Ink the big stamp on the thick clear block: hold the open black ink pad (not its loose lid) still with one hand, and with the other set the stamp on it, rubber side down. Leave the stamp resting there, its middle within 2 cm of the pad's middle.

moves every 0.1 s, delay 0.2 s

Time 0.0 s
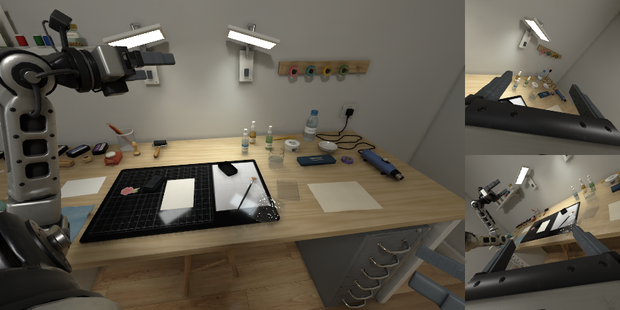C532 R568571290438507578573540555110e576604192 L459516370560507579577467445110e413580305

hold
L500501500
R500499500e502503501 L500504500e500503500
Re504506503 L500507500e500507500
Re506508504 L500510500e500510501
Re507510505 L500512500e500512501
Re508512506 L500515500e500515500
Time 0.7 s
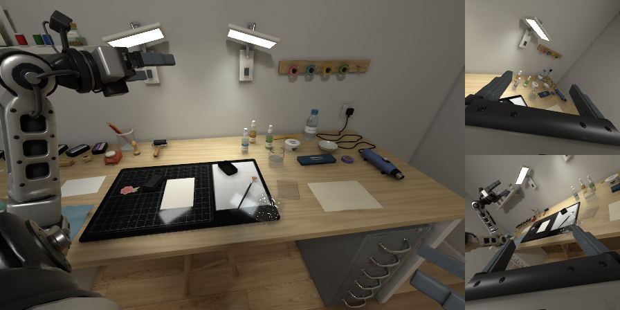C532 R568569290438507578573540555110e577604192 L459516370560507580577467445110e413580305

Re509514507 L500518500e499517500
Re511515509 L500519500e500519500
Re511515509 L500520500e500520501
Re511514510 L500520500e500520500
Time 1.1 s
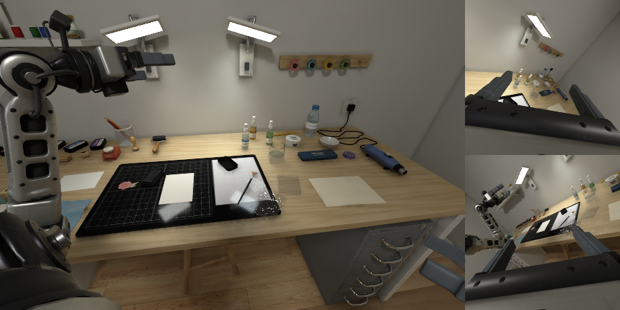C532 R568563290438507578573540555110e580603195 L459516370560507580577467445110e413580305

Re511514510 L500521500e500521500
Re512513510 L500520500e500520500
Re511512510 L500519500e500519500
R500500500e510511509 L500517500e500517500
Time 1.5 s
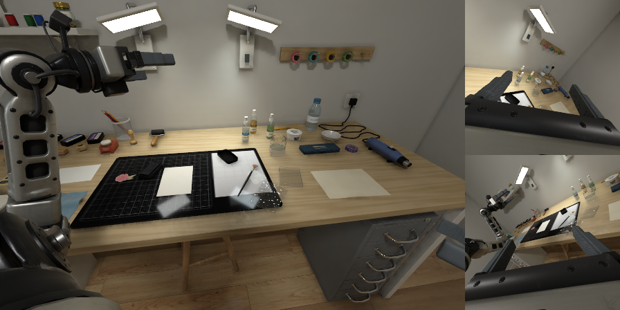C532 R568554290438507578573540555110e585600199 L459516370560507580577467445110e413580305

Re508509508 L500515500e500515500
Re507507506 L500512500e500512500
R500501500e505506504 L500510500e500509500
Re503504503 L500507500e500506500
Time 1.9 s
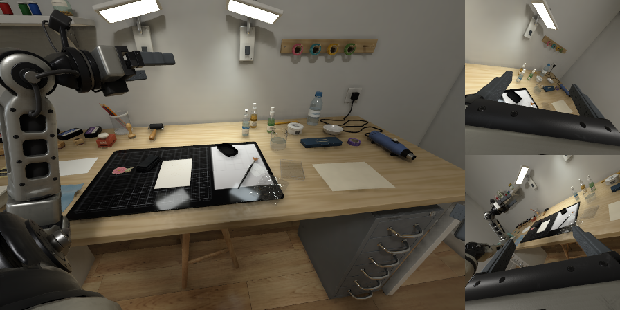C532 R568545290438507578573540555110e590597203 L459516370560507580577467445110e413580305

hold
hold
R500500500
hold
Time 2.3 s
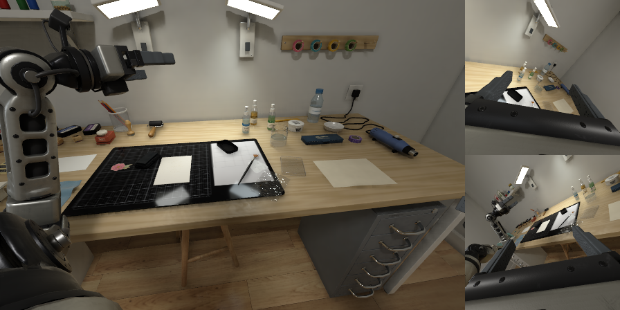C532 R568543290438507578573540555110e591596204 L459516370560507580577467445110e413580306

hold
L505504501499499501490
L512510502499499502500
L523518504498498504500
L532524506497496505500
L539529507496496506500
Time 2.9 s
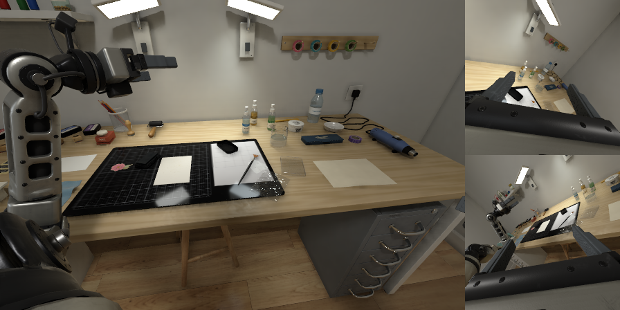C532 R568543290438507578573540555110e591596204 L462518370559509580578467446100e413580305

L541531507496496506500
L542532507496496506500
L542531506496495506500
L541531507495495506500
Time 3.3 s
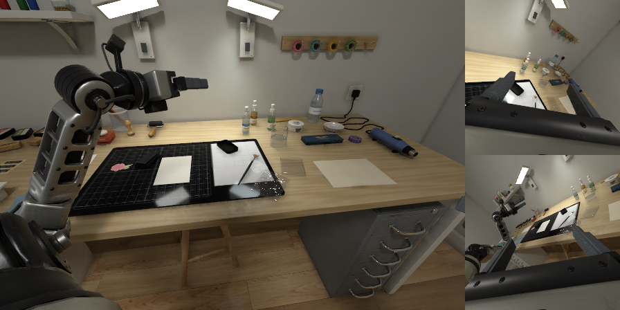C532 R568543290438507578573540555110e591596204 L477530373553518583583471452100e413579306

L541531507495496506500
L541532508495496506500e527496525
L540532507496496506500e539507522
L536527506496496506500
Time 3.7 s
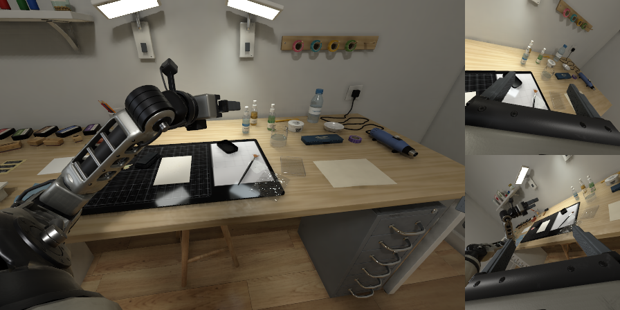C532 R568543290438507578573540555110e591596204 L495543376546528584589476460100e415572314

L531522504497497505500e529500516
L529520503497498504500e513479519
L527521504497498504500e506462523
L526521505497497504500e510463522
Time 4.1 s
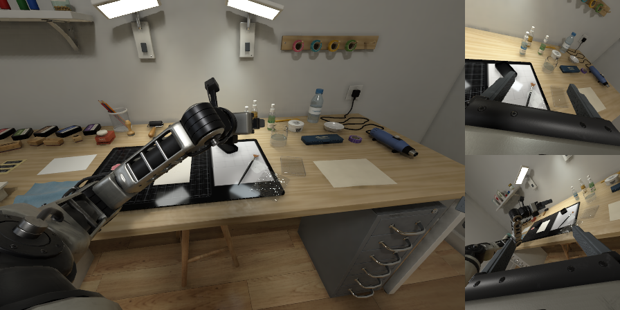C532 R568543290438507578573540555110e591596204 L513556379537537585593483467100e431571325

L526522506496497504500e519470519
L532525506496497505500e531476518
L538529506496496506500e542485515
L541532506495496507500e548495510
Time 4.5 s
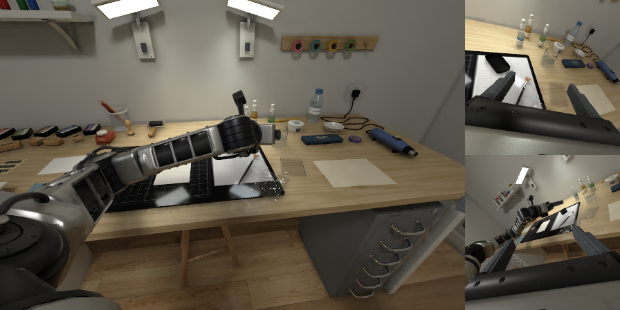C532 R568543290438507578573540555110e591596204 L524565381530543585595487473100e440558334

L541532505495496507500e551500505
L540531505495496506500e550498502
L537528504496496505500e547492500
L527521503497497504500e535489499
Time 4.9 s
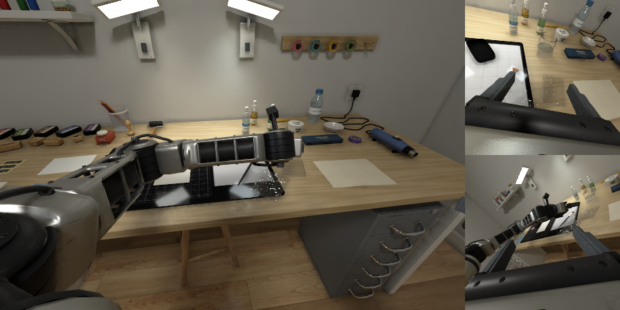C532 R568543290438507578573540555110e591596204 L540577384521550584598494479100e456557336

L518514502498499503500e523489499
L509508501e511493500
hold
L500501499499500500500
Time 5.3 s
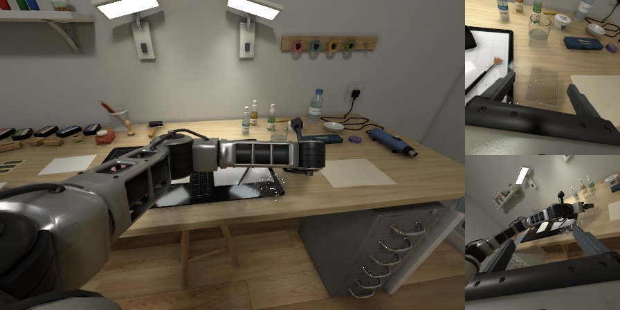C532 R568543290438507578573540555110e591596204 L552586385514554583599500483100e473552336

hold
hold
L501504503
L503508507e504499499
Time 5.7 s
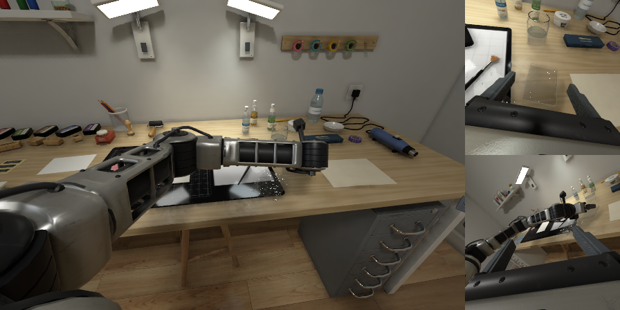C532 R568543290438507578573540555110e591596204 L552586385514555582599500484100e473552336

L504513511e506497499
L505516513e509495499
L503517510e507496499
L502515505e507494500
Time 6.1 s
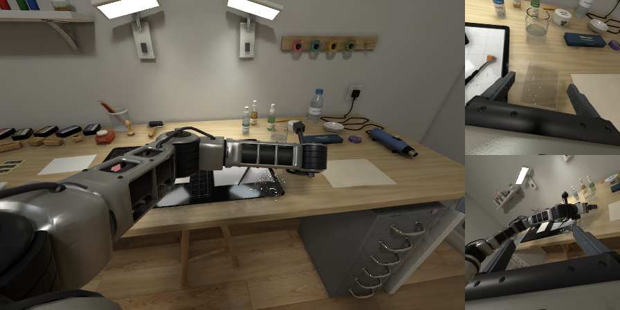C532 R568543290438507578573540555110e591596204 L553590388514555582599500483100e474552336

L501513502e505496500
L500510501e503497500
L500507500
hold
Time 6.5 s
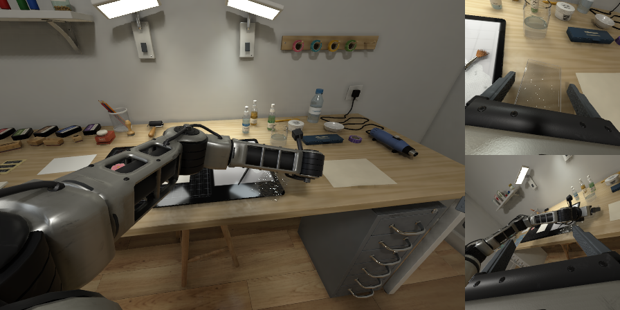C532 R568543290438507578573540555110e591596204 L554596391514555582599500484100e477549335

hold
L500500500500500500460
L500500500500500500460
L500500500500500500460
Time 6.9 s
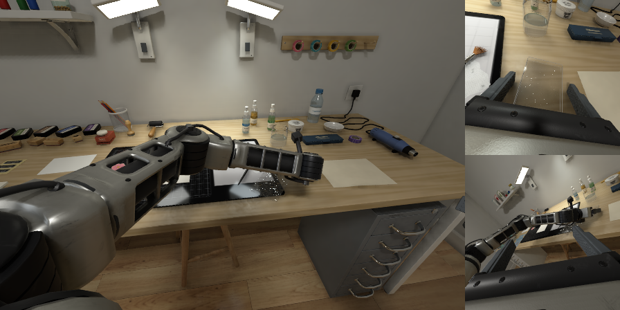C532 R568543290438507578573540555110e591596204 L555598391514555582599500483100e478549335

L500500500500500500490
L500500500500500500490
L500496500500500500490
L500491500
L500482500
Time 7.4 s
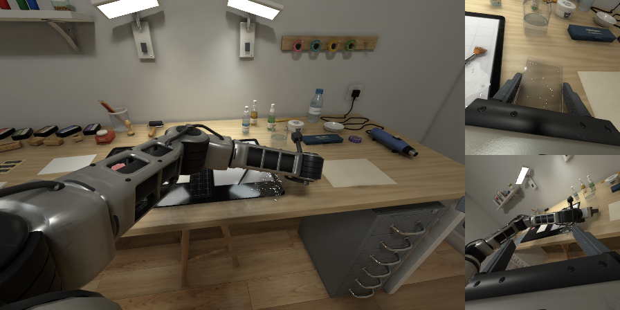C532 R568543290438507578573540555110e591596204 L554598391514555582599500483077e478549335

L500476500
L499478500
L500485500
hold
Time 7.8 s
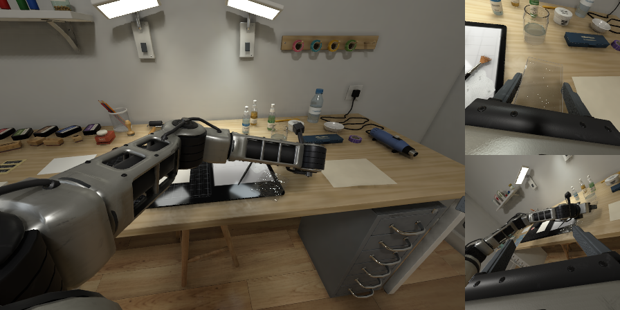C532 R568543290438507578573540555110e591596204 L554589391514555582599500483077e476545336

L500498500
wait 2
L500500498500502500500
L501500496500506500500
L503500492500511500500
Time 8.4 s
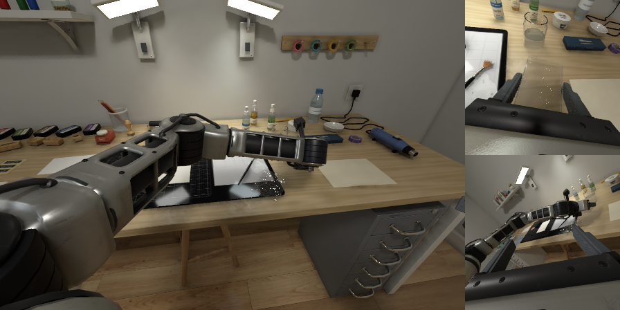C532 R568543290438507578573540555110e591596204 L554587391514555582599500483077e476545336

L504500488500515500500
L504501486500518500500
L504501485500519500500
L503502484500519500500
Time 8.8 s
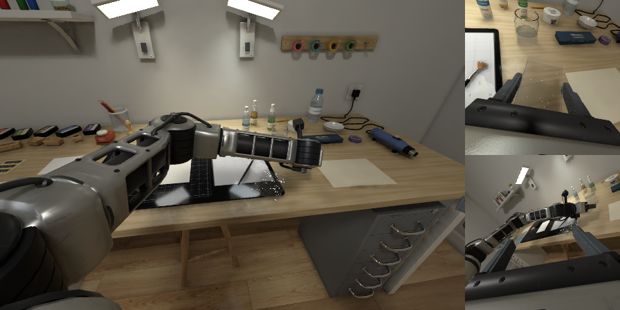C532 R568543290438507578573540555110e591596204 L555587388526555579595500469077e471544338

L504501484500519500500
L504501484500519500500e480495501
L503501483500519500500e480495500
L503501483500519500500e483494500
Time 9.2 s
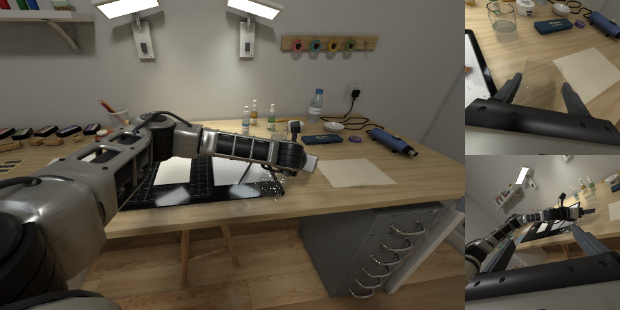C532 R568543290438507578573540555110e591596204 L557588381547555569583500444077e461544339

L503501483499519499500
L503501483500519500500
L502501482500519500500
L502505480500518500500
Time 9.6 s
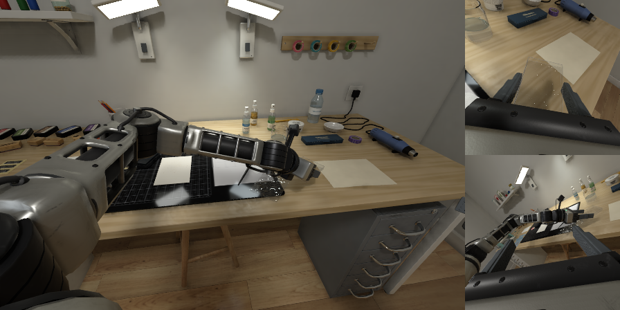C532 R568543290438507578573540555110e591596204 L558589374564555553563500423077e453542339

L502509479500516500500
L501513481500509500500
L500516485500503500500
L500516492
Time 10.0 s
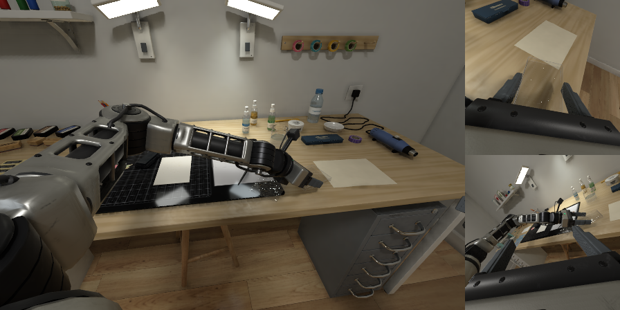C532 R568543290438507578573540555110e591596204 L559591365576555534541500409077e449540338

L500513497
L501507499
L500502500500500500515
L500501501
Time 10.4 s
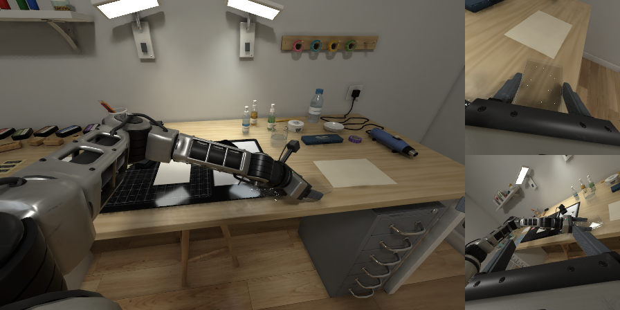C532 R568543290438507578573540555110e591596204 L559597361577555532538500408077e448545338

hold
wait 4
L500500500
L498494499e499491501
L495485499e494488500
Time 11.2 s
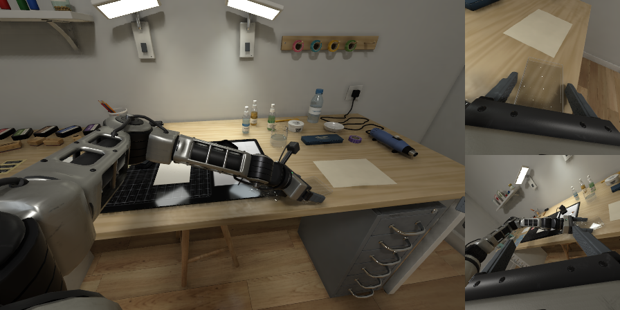C532 R568543290438507578573540555110e591596204 L559598361577555532538500408092e449545338

L490475500500497500500e488488499
L483473502500493500519e484487498
L476481507500488500500
L470490511500484500500
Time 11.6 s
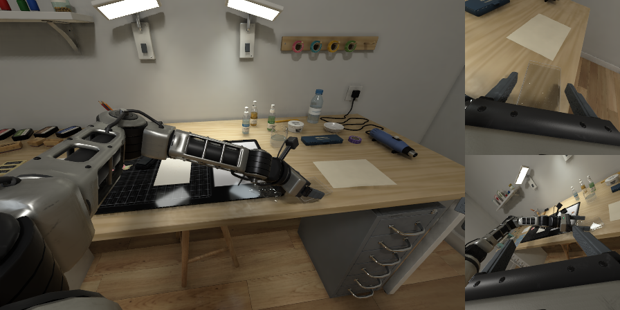C532 R568544290438507578573540555110e591596204 L557592361576555533540500408092e446542338

L467498513500482500500
L468499514501481500500
L468499514501481500500
L468500513500481500500e488501496
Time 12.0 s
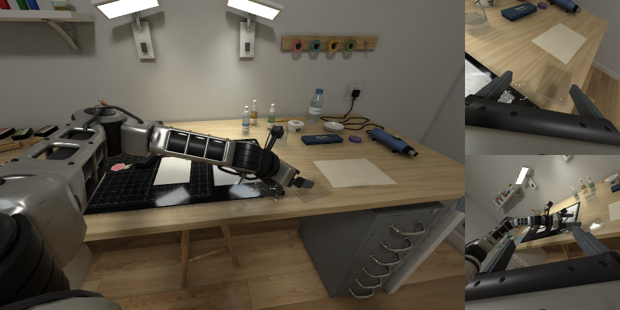C532 R568543290438507578573540555110e591596204 L543587366565555552562500421110e436541336

L467500513500480500500e491499497
L467500513500480500500e491500497
L467499513500481500500e492501497
L466499512500481500500e492500497
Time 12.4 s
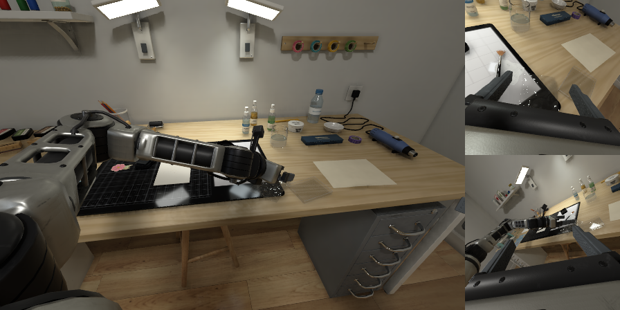C532 R568544290438507578573540555110e591596204 L531587371551555567579500439110e432542334

L466500512501481501500e494499498
L467499512501481501500
L467499512500481500500
L466500511500481500500
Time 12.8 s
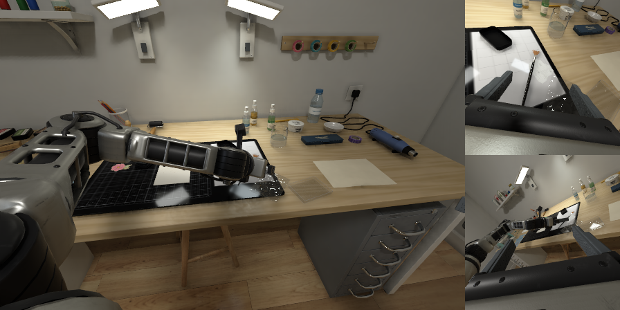C532 R568543290438507578573540555110e591596204 L514586377527554579595501467110e429542333

L466500511500481500500
L466499510500481500500
L466499510500480500500
L466499510500480501500
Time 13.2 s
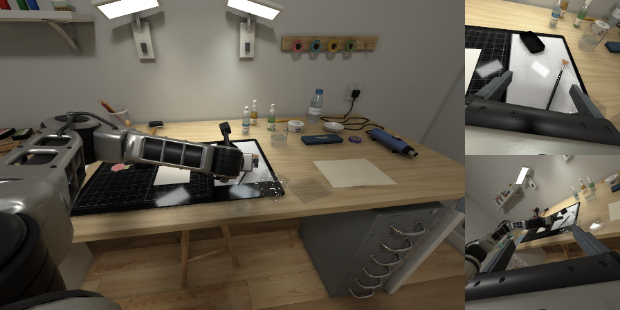C532 R568543290438507578573540555110e591596204 L502586381507554584600501492110e427542332

L466499510500481501500
R500501501 L465499509501481500500e497497499
R499504506499500498500 L466500509501481500500
R498509515498501496500 L467499509500481500500
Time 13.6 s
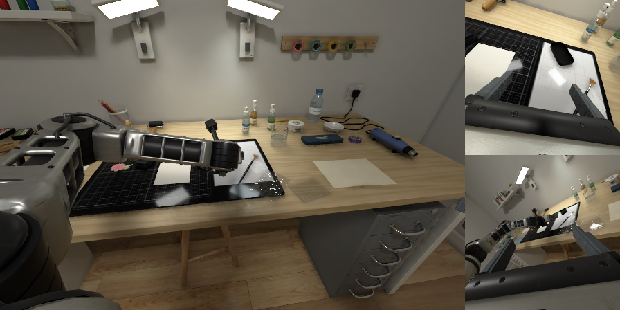C532 R568543290438507578573540555110e591596204 L485585386479554582597501524110e426542332

R497517528496501492500 L467500509500481500500
R495525538494502489500 L466500508500481500500
R495529545493503487500 L467500508500481501500
R495530547493503487500 L467499507500481500500
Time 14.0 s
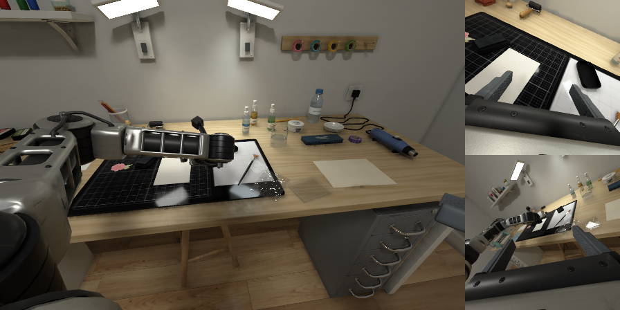C532 R567547297439513578576537553110e592594208 L472585389460554574588500547110e425542332

R495531548493502486500 L467499507501481500500
R495531548493502486500e495489535 L467499507501481500500
R495531548493503486500 L468499507500481500500
R495531548492503486500 L468499507500481500500
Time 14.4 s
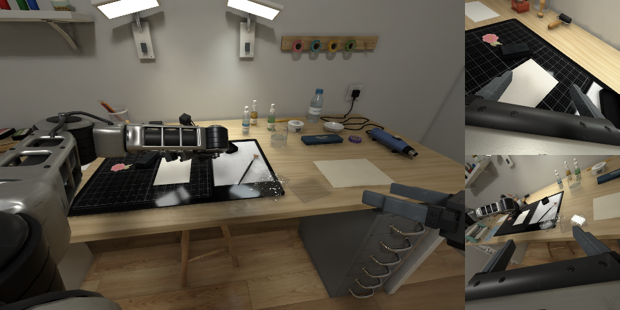C532 R565562320447535577585525547110e592588224 L456585393438553558569500573110e425542331

R496530548492503486500 L468499507500481500500
R496530548493503486500 L468499506500481500500
R496529546494503487500 L470499506500482501500
R496526542494502488500 L473499506500484501500
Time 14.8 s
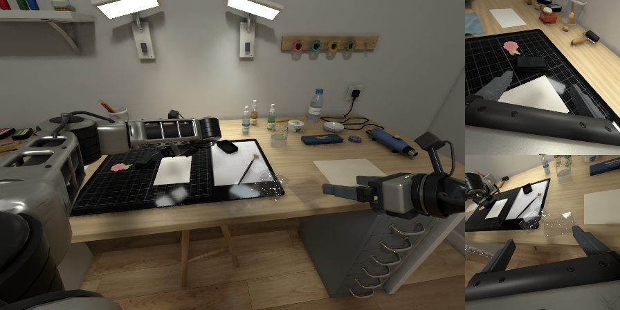C532 R563575340458553574590513542110e589581239 L442584396425554538545500589110e427543332

R498520531495502490500 L480500504500488500500e506498503
R499512520497502493500 L487500502501492500500e504497502
R500506509 L495499501
R500501503 L499499500500499500500
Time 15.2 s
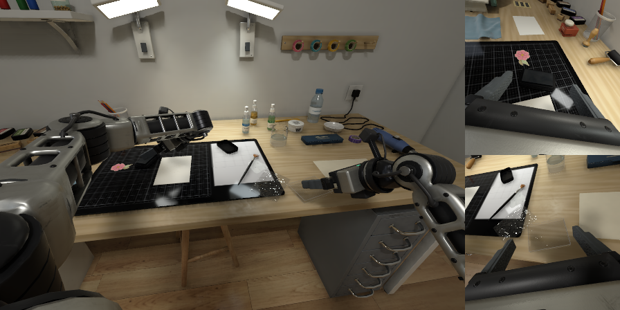C532 R561584356470565570592501539110e583573250 L432584398418553521525500597110e430542333

hold
L500500500
R499501501 L499501500
R498505504 L496504500
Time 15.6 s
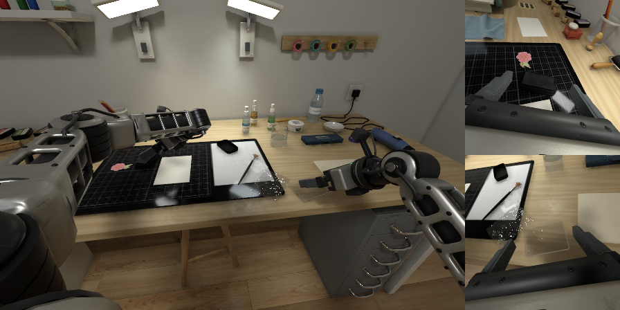C532 R561585357471565570592500538110e582573251 L431584398418553520523500597110e430542334

R496509508 L493509500
R494514512 L489515500500501500500
R493517514 L488518500
R495517510 L490518500
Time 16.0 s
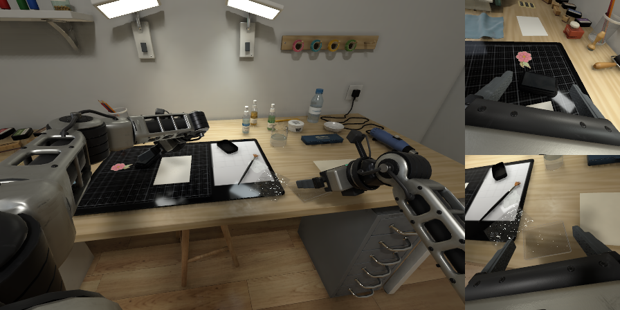C532 R560588360471565570592500538110e581573252 L429586398418553520523500597110e429543333

R498515505500501500500 L495515500
R499514502 L499513500
R499511501 L500511500
R500506500
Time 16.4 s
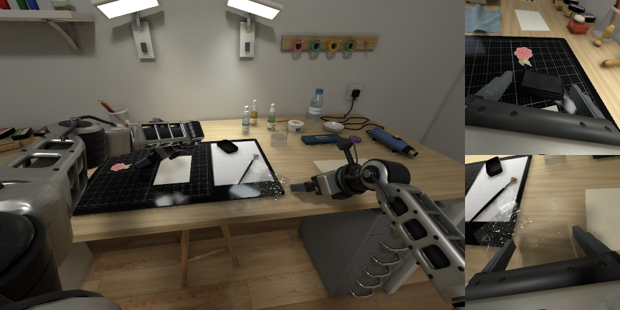C532 R558595363471566570593500538110e577573254 L426594398418553520524500597110e428545332

L500502500
hold
R500500500500500500460 L500500500500500500460
R500500500500500500460 L500500500500500500460
